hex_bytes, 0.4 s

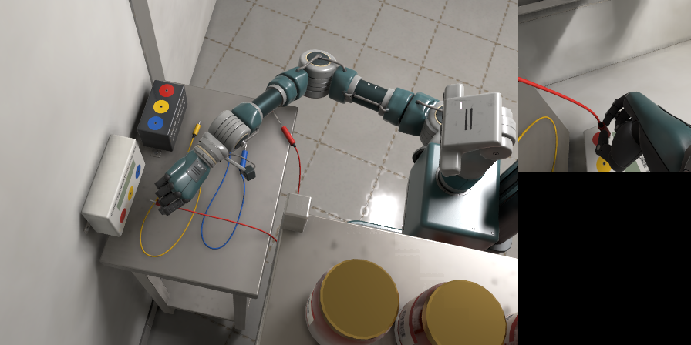R -180 1089 408, -73 63 -28, -15 -54 -83, 2, tips 17 35 107, 19 57 109, 6 45 63, -10 43 56, -22 41 51. Base. Camera 1211, 3 91 41, 100 -3 0

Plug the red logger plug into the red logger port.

7428B193D78E81E80CFFF7FB7D18287F882581A800800800800800800800800800800800800
